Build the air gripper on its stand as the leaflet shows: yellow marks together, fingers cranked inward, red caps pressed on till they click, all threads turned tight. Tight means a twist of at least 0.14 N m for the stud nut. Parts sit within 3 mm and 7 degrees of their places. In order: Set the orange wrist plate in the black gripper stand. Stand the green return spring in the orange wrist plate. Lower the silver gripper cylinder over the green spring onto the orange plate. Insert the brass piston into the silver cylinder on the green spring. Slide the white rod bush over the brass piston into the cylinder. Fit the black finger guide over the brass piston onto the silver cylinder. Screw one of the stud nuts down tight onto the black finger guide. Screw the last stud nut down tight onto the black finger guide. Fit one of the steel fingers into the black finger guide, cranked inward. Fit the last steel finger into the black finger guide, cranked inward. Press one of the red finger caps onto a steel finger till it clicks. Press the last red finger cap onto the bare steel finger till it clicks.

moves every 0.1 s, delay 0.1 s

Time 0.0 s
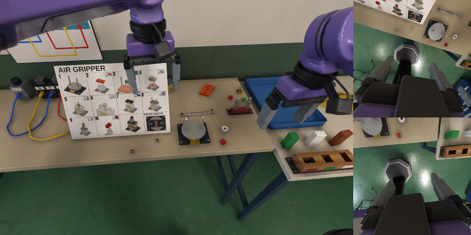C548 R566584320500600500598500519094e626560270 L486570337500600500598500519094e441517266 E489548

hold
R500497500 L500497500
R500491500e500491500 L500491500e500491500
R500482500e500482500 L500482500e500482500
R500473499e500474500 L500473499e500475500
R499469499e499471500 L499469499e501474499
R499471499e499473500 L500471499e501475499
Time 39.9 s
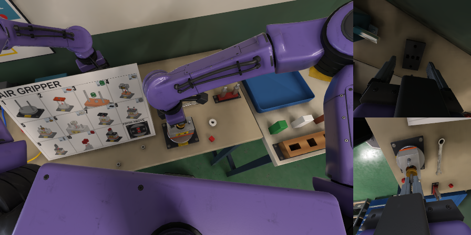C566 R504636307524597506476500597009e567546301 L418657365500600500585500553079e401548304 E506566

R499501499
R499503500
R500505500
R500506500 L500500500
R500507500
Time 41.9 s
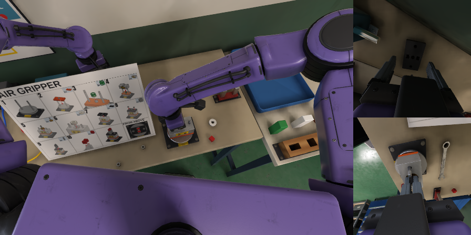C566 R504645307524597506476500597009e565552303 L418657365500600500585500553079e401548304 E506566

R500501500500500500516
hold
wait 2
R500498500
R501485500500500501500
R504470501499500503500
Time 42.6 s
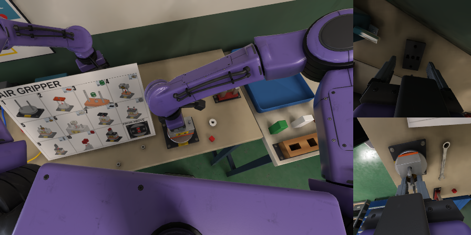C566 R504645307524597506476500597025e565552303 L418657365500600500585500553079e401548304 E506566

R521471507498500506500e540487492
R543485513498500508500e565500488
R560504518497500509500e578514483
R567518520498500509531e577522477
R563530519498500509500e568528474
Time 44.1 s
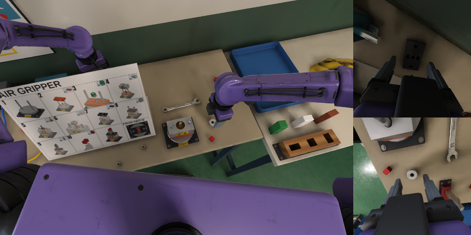C566 R538658318500600500476500597056e607566288 L418657365500600500585500553079e401548304 E506566

R500521500e497513503
R499526500e496516503
R499523500e496514503
R500514500e497508502
Re498504501
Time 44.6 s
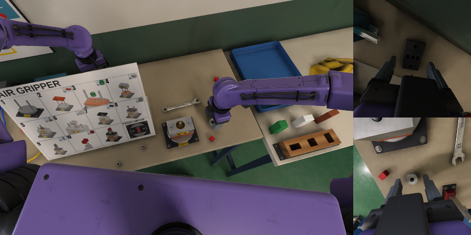C566 R537664318500600500476500597056e606570289 L418657365500600500585500553079e401548303 E506566

hold
R500500500500500500460
R500500500500500500460
R500500500500500500460
R500500500500500500490
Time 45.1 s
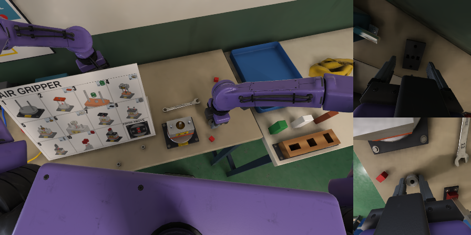C566 R538667318500600500476500597031e605571290 L418658365500600500585500553079e401548304 E506566

R500500500500500500490
R500500500500500500490
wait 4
R499479499
R496458498e505477496
R485440495e501469498
R471435490e491465504
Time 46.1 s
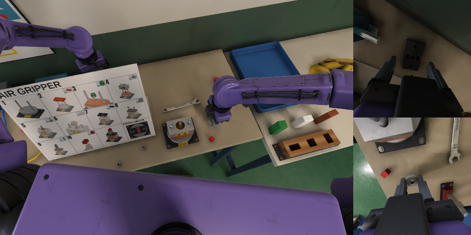C566 R537659318500600501476499597030e606568289 L418658365500600500585500553079e401548304 E506566

R456438486e477464512
R445443483e463465518
R437453480e453469521
R435465478e447475521
R446490481e454489518
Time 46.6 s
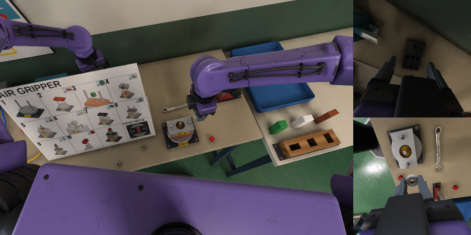C566 R516634311500600501476500597030e596553294 L418657365500600500585500553079e401548304 E506566

R462512486e464505515
R480518493
hold
R498504500
hold
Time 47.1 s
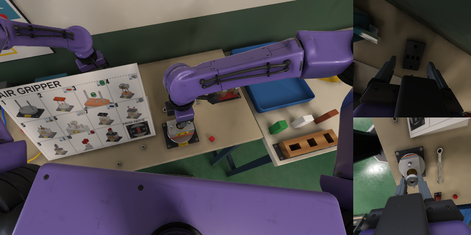C566 R503636307500600500476500597030e582552300 L418657365500600500585500553079e401548303 E506566

hold
hold
R500501500
R500503500
R500506499
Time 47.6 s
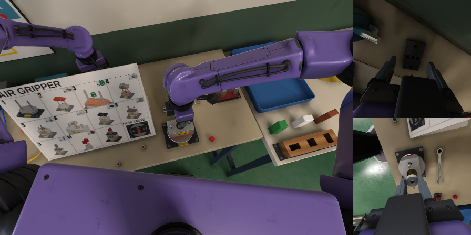C566 R503637307500600500476500597030e582552300 L418657365500600500585500553079e401548304 E506566

R500507499
R500507499
R500507500
R501507500
R501507500
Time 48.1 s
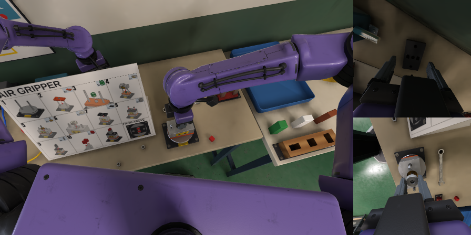C566 R503639307500600500476500597030e581553300 L418657365500600500585500553079e401548304 E506566

R501507500
R500507500
R500507500
R500507500
R500507500
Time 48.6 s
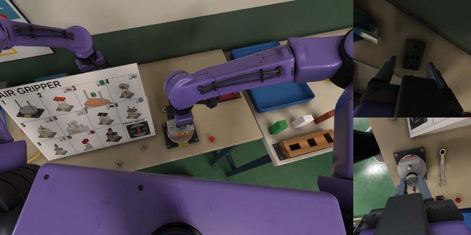C566 R503643307500600500476500597030e580555301 L418657365500600500585500553079e401548304 E506566

R500507499
R500506499
R500506500e500507501
R500506500
R500506500
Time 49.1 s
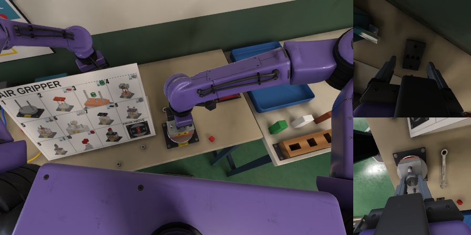C566 R503645307500600500476500597030e580557301 L418657365500600500585500553079e401548304 E506566

hold
R500502500
hold
hold
R500500500500500500512 L500512501
L500524501
